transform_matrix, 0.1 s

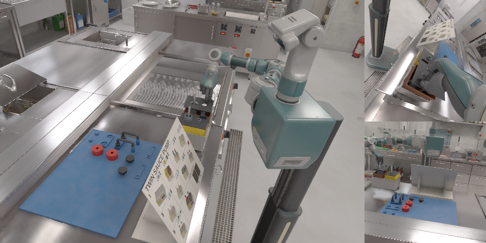R 161 -534 199, 3 0 -100, 38 93 1, 0, tips 15 41 123, 24 53 125, 6 54 125, -10 43 56, -22 42 51. Base. Camera 475 683 892, -12 -82 -57, -99 10 8
matrix: -0.926 0.377 0.028 0.161 0.377 0.926 0.001 -0.534 -0.026 0.012 -1.000 0.199; gripper: 0.000; thumb: 0.015 0.041 0.123; index: 0.024 0.053 0.125; middle: 0.006 0.054 0.125; ring: -0.010 0.043 0.056; little: -0.022 0.042 0.051
base: 0.000 0.000 0.000

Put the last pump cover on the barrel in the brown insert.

matrix: -0.922 0.385 0.029 0.162 0.385 0.923 0.002 -0.534 -0.026 0.013 -1.000 0.198; thumb: 0.023 0.087 0.091; index: 0.017 0.027 0.110; middle: 0.004 0.027 0.105; little: -0.021 0.042 0.051
